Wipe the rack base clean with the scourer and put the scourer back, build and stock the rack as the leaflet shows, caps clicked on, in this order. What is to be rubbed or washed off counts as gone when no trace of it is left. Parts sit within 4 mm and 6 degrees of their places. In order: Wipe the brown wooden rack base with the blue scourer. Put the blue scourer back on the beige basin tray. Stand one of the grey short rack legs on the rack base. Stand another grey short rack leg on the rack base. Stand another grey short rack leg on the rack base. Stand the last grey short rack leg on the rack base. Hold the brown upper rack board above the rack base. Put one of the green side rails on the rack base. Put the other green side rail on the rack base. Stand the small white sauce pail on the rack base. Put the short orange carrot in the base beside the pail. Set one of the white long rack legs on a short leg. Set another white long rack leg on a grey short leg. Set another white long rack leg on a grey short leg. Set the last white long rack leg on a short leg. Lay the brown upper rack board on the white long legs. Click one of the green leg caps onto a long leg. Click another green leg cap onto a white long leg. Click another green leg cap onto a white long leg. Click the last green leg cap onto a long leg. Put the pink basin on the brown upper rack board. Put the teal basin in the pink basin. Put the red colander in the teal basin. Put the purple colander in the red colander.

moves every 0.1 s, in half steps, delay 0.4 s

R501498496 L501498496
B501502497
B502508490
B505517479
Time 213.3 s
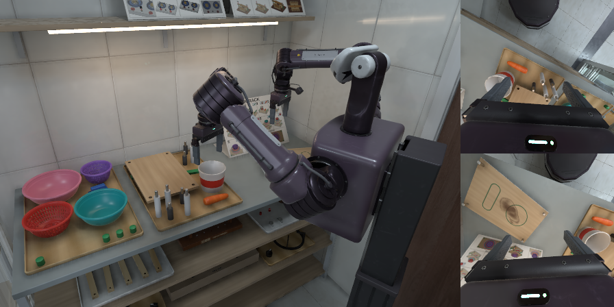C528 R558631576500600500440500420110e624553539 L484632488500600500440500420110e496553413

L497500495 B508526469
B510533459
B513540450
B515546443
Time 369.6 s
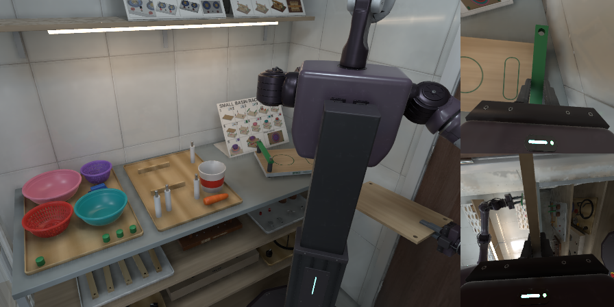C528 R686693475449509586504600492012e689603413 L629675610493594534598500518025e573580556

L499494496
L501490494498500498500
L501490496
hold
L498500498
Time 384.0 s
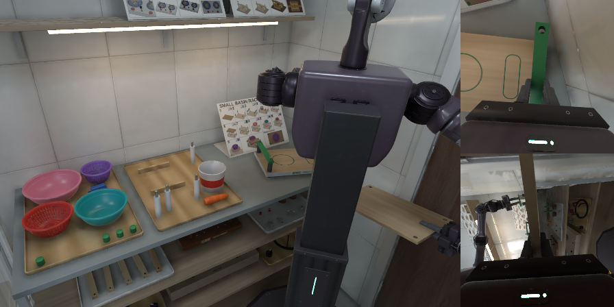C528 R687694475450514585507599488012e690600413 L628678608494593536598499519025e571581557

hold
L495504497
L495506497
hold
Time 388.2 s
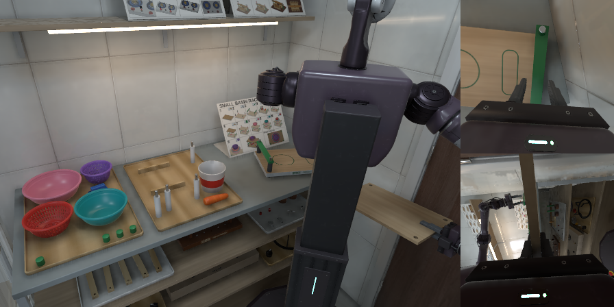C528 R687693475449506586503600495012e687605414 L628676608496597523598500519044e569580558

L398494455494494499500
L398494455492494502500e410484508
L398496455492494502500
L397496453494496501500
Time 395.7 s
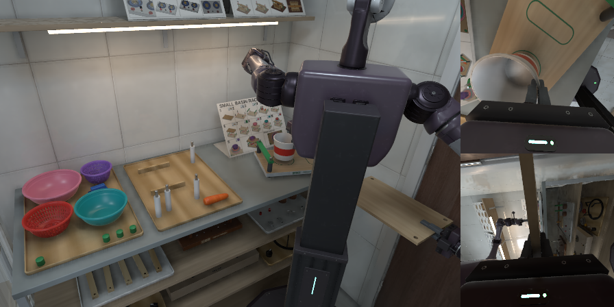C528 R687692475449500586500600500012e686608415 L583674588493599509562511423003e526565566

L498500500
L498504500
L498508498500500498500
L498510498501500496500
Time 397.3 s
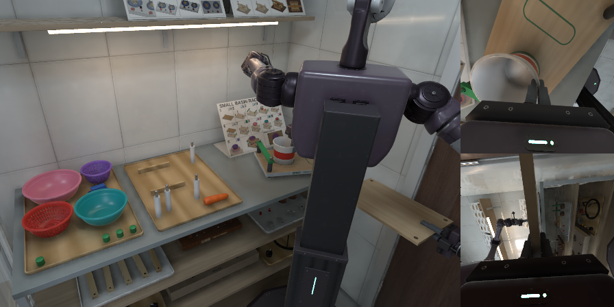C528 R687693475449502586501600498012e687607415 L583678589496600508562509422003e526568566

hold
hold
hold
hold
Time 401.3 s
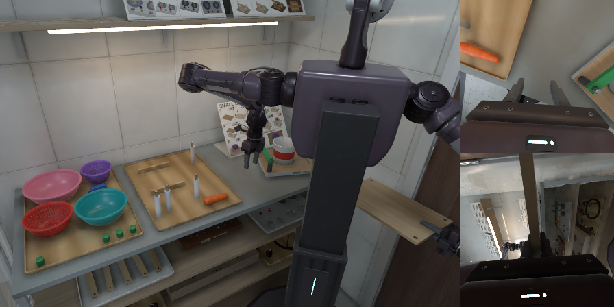C528 R687693475449502586501600498012e687607415 L525675543495600501560502580054e466572521

L458514466502462500500
L458514466502462500500e491486439
L458514468502464498500e494482438
L456514469500464498500e495486440
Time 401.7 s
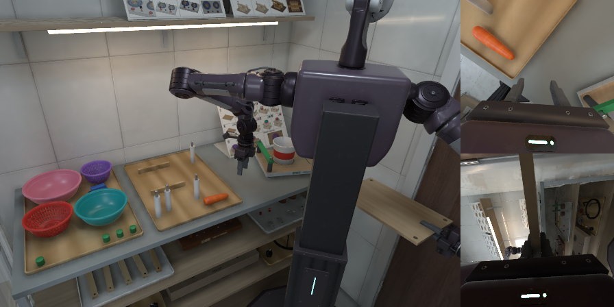C528 R686693475449502586501600498012e687607415 L515678536497600500534501594054e461572505

L458514468500462498500e501490438
L458516468502462498500
L458516466502464498500
L458514466500464498500
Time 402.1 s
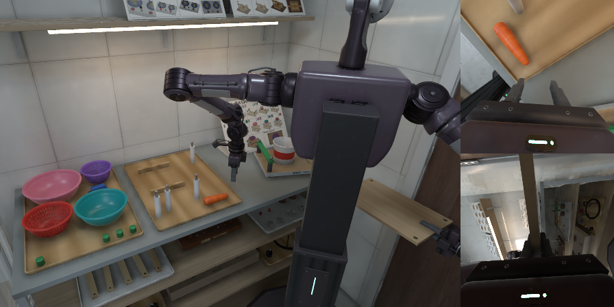C528 R686693475449502586501600498012e687607415 L506681529497600500506501600054e460568491

L458514468500462498500
L458516468502462500500
L461516470502464500500e511494457
L466512475500470498500e510498463
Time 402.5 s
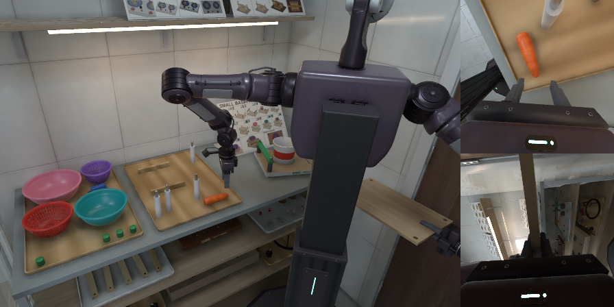C528 R686693475449502586501600498012e687607415 L497685522499600499478500597054e461566479

L475508481500478498500e508498472
L486504491500488500500
L495502497
hold
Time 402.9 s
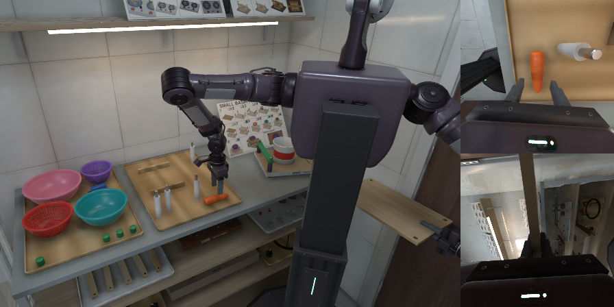C528 R686693475449502586501600498012e687607415 L489688515500600500452500588054e463564470

hold
hold
hold
L498518502
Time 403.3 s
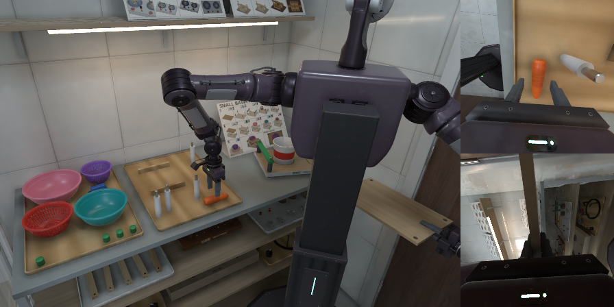C528 R686693475449502586501600498012e687607415 L487689514500600500448500585054e464564468

L498538502e488508539
L498542502e486504556
L500538502e487504562
L500532500e491502553
L500524500502498500460e495504542
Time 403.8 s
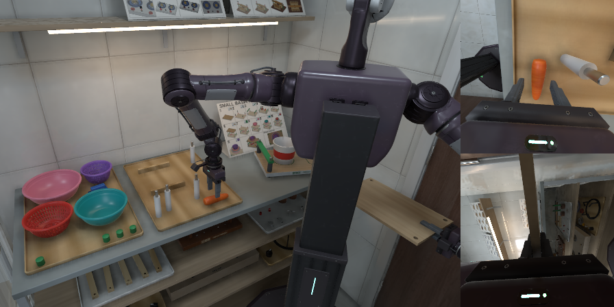C528 R686693475449502586501600498012e687607415 L487693514500600500448500585054e462565472

L500514500502498500460e497502525
L500506498500500500460e499500515
Le499496506
L500500500500500500460
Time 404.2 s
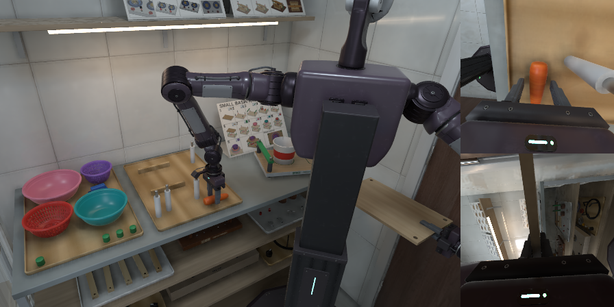C528 R686693475449502586501600498012e687607415 L487700514500600500447500585054e460566484

L500500500500500500466
hold
hold
hold
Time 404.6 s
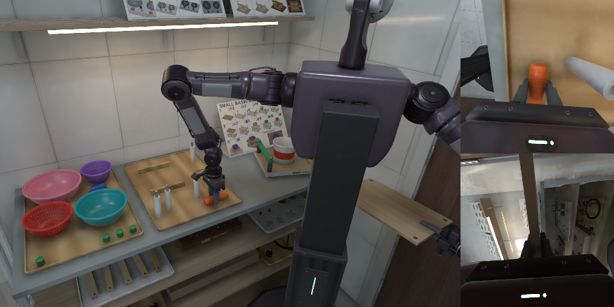C528 R686693475449502586501600498012e687607415 L487701514500600500447500585033e460566486

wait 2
L505476503500502500500e502482489
L512454508500506500500e503466485
L534452523500516500500e501472514
L557460545500526500500e498496539
L574464557500532500500e498518546
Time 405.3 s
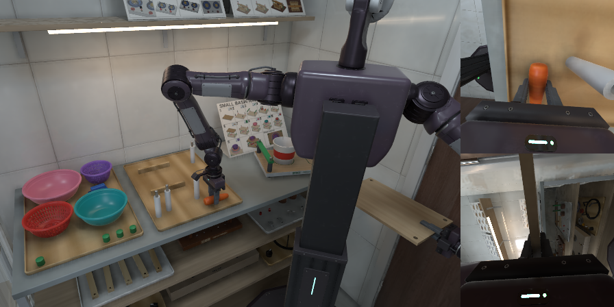C528 R686693475449502586501600498012e687607415 L487699515500600500448500585033e460564486

L579464562500536500500e499528551
L581462562500538500500e502532565
L581462560500536500500e507534578
L581462562500536500500
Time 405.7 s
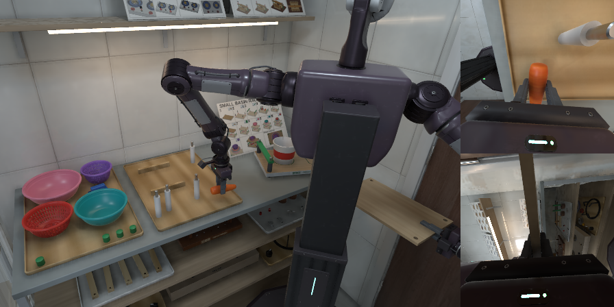C528 R686693475449502586501600498012e687607415 L499689523500600500464500593033e460563491

L581462562500538500500
L581460560500538500500
L581462560500536500500
L581462560500536500500e551510601
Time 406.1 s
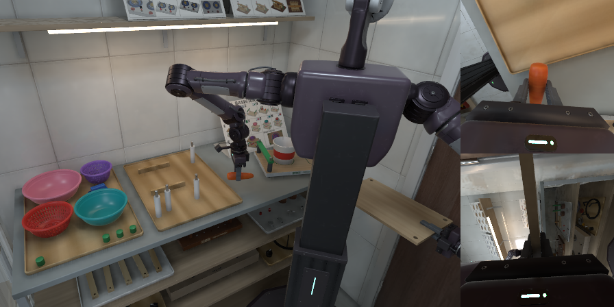C528 R686693475449502586501600498012e687607415 L517681537500600500491500600033e461570508

L581462560500536500500e563502599
L579464560500538500500e567498590
L581468560500538500500
L581470560502536500500e576484575
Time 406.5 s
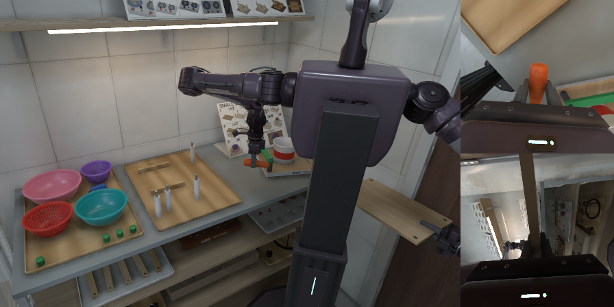C528 R686693475449502586501600498012e687607415 L535673551500600500520500598033e470575530

L581472560502536500500e583466572
L581476560500538500500e588466563
L581478562500538500500e592466554
L579484560502536498500e587470542
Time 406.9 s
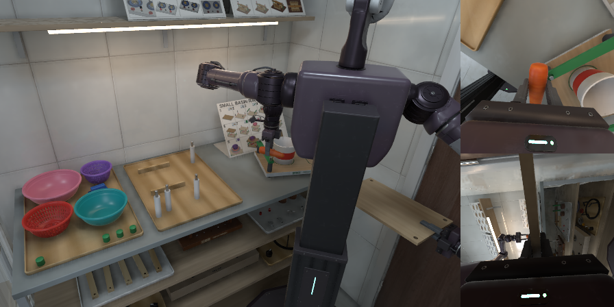C528 R687693475449503586501600498012e687607415 L553665565500600500547500588033e486573549

L579488560502536498500e587482534
L579494560502538500500e597492530
L579498560500538500500e595498524
L578500559500536498500e596500516
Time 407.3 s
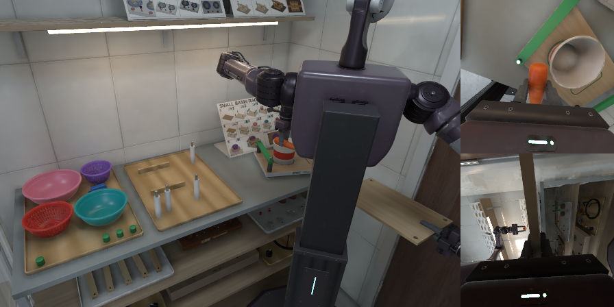C528 R687693475449502586501600498012e687607415 L571661579500600500570500571033e505565561

L572504556502534498500e592502508
L555510543502526500500
L539524530502520500500
L535552527502518500500
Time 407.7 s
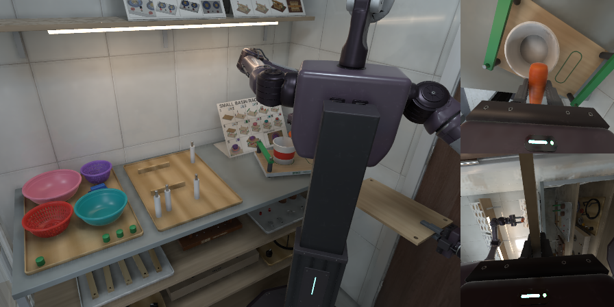C528 R687693475449502586501600498012e687607415 L589661593500600499587501548033e526564566

L537574531502518500500
L540586532500518500500
L539586530500518500500
L527576521502514498500
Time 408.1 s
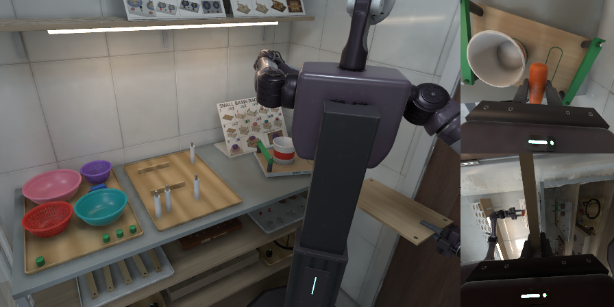C528 R687693475449502586501600498012e687607414 L600667602500600500595501532033e542568567

L512560510e560558464
L500534502502502500500e539538471
L495512497
hold
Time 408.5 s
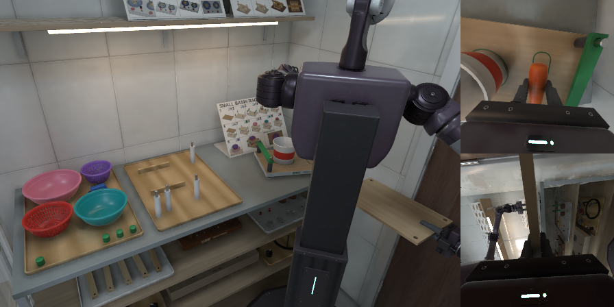C528 R687693475449502586501600498012e687607414 L609686608500600499598501519033e561582561

hold
hold
hold
L495496497
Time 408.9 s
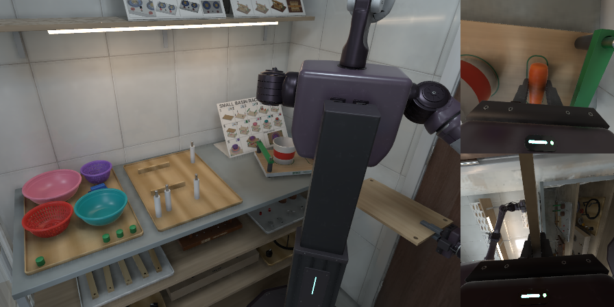C528 R686693475449502586501600498012e687607415 L609691609500600500598500518033e565587558

L493494495
hold
hold
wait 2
L497502497
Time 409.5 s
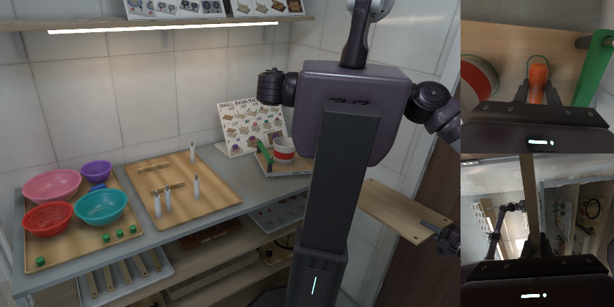C528 R687693475449502586501600498012e687607415 L609691609500600500598500518033e564586559

L497508497
L495510497500500498500
L495508497
L495508497
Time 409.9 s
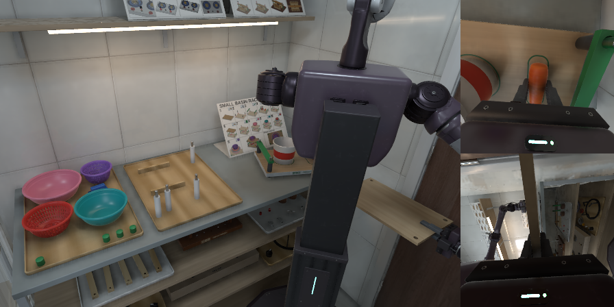C528 R687693475449502586501600498012e687607415 L609691609500600500598500518033e565587559

L497508497
L497508497
L497508497
R498498498500500500500 L497496497
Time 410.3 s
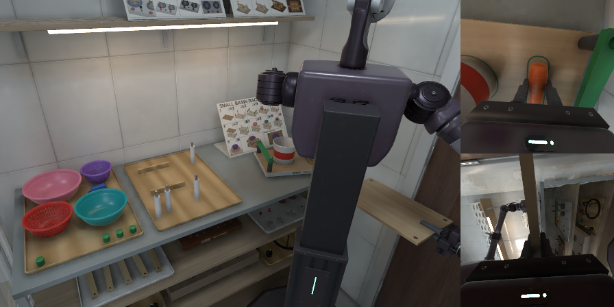C528 R687693475449502586501600498012e687607415 L609694609500600500598500518033e566589558

L495496497
hold
hold
hold
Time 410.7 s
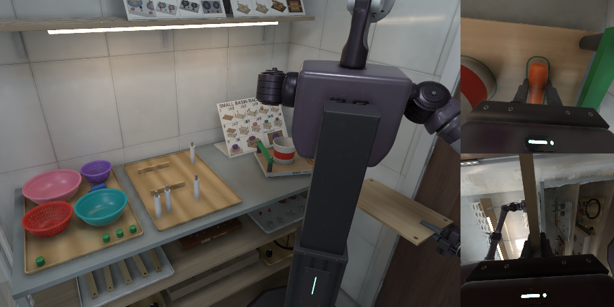C528 R687693475449504586502600496012e687606415 L609694608500600500598500518033e567590557

hold
L495496497500500500521
hold
hold
L497496497
